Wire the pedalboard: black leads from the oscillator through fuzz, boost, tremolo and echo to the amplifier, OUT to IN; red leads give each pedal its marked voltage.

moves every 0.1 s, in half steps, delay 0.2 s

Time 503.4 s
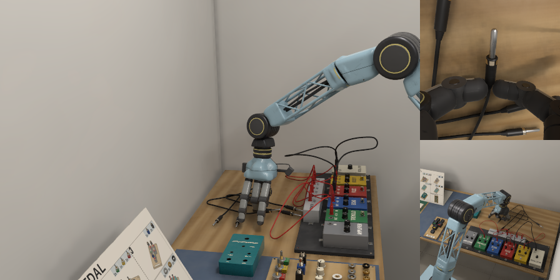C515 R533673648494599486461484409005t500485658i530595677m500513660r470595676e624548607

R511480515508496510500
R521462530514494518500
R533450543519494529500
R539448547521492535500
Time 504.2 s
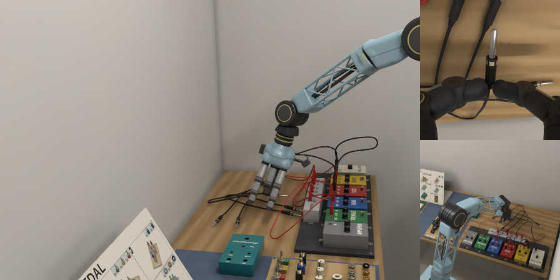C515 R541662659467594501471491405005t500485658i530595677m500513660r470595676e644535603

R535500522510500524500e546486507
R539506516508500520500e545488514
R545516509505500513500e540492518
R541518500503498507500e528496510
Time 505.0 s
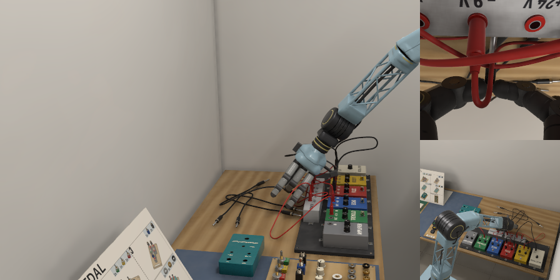C515 R557663666442581511474495404005t500485658i530595677m500513660r470595676e664528606

R518480497
R517484495498500494500
R517488495496498486500
R513490495493498479500
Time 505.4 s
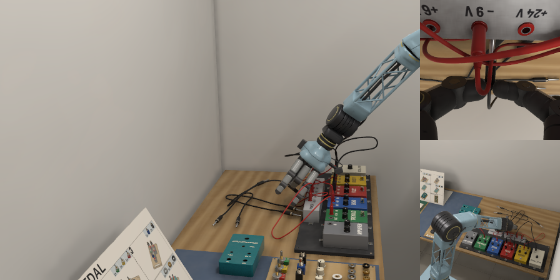C515 R561660665442581511474495404005t500485658i530595677m500513661r470595676e667527602

R507492497491498473500
R502496499491498467500
R498498501491498463500
R498498501489498457500
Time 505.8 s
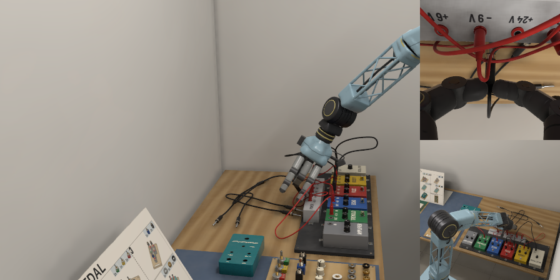C515 R564658664454588507474494404005t500485658i530595677m500513661r470595676e664526598

R498498501486498452500
R496498502487498449500
R496500500487498449500
R497500499486498450500
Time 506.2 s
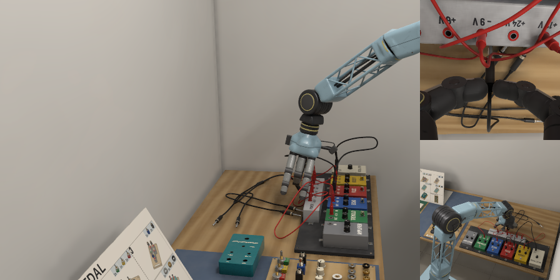C515 R565657664483599498474494404005t500485658i530595677m500513660r470595676e652531600

R497502499487498453500
R497502497492498471500
hold
hold
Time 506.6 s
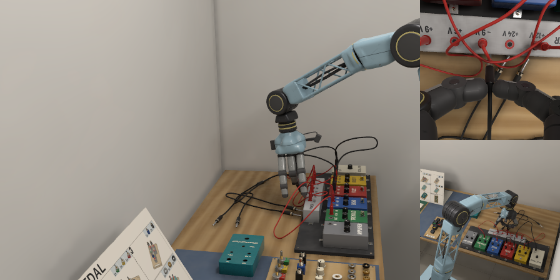C515 R566657664519598490474495404005t500485658i530595677m500513660r470595676e634541605

hold
hold
R500500500
Rm500489494
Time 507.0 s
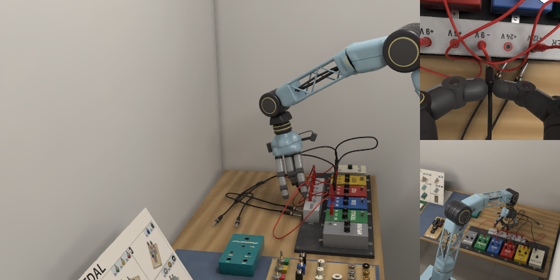C515 R566657664524596488474495404005t500485658i530595677m500513661r470595676e631543606

R493492505501506502500t500510494i500502499m500484490r500502499
R482478510502516504500t500512493i500501499m500481488r500501500
R480452515504530509500
R483424516505546513500i500499500r500499500
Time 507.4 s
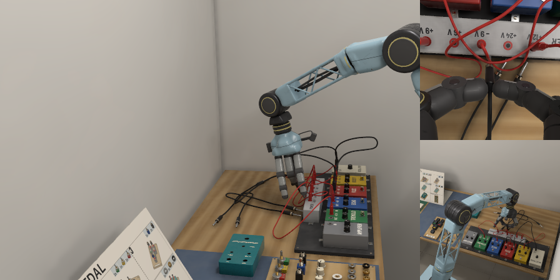C515 R565656664523597488472495404005t500485658i530595677m500513660r470595676e631543606

R493402514508554514500
R499400513510554513500r500499500
R506400508511552511500t500509496m500487493
R509400507511554511500
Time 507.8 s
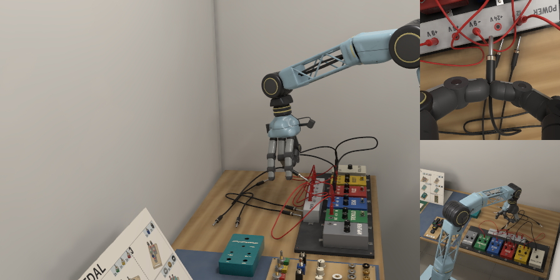C515 R561641668512598487444496417000t500489656i530595676m500507657r470595676e636539604

R507430506509540507500
R506472504t500509495m500485492
R499500503500502500500
Rm500486492
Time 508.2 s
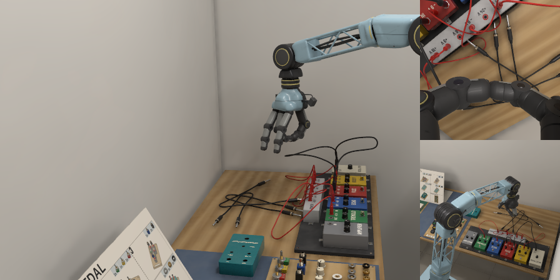C515 R562621669501600493418497443000t500490656i530595676m500507657r470595676e646533598

Rt500506496i500493503m500490494r500493503
R498510501500494500500t500504497i500495502m500493495r500495502
R493528503497480499500t500498499i500510495m500500499r500510496
R487550505495464498500t500491501i500528484m500510502r500522488
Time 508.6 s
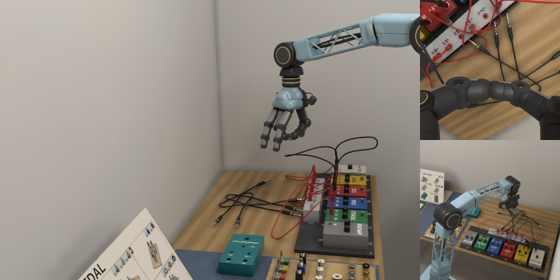C515 R562621670500600493417497444000t500490656i530594677m500507658r470594676e646533598

R480570510495448498500t500488502i500523487m500513503r500530481
R479580511493440499500t500494501i500516490m500507502r500522485
R476586510492438497500t500499501i500512490m500502501r500515489
R480592508494442496500i500510492m500498500r500506495
